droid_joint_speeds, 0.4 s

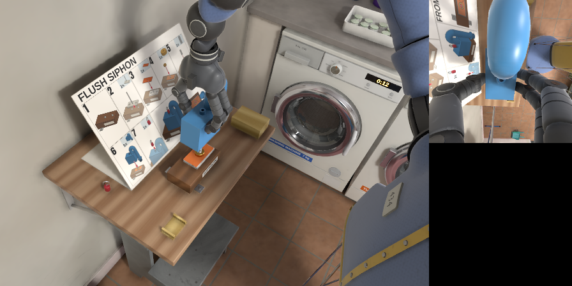R joints 137 40 -124 129 -68 26 9, 588 -206 205, 0 0 -100, -96 27 0, 52, tips 0 -38 176, 15 37 178, -15 37 178. Torso joints 647. Camera 407 398 828, 14 -64 -75, -95 -31 8

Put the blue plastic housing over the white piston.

[-0.18, -0.01, -0.08, 0.05, 0.10, -0.25, 0.05, 0.75, 0.000, 0.000, 0.000, 0.000, 0.000, 0.000, 0.000, 0.000, 0.000, 0.002]
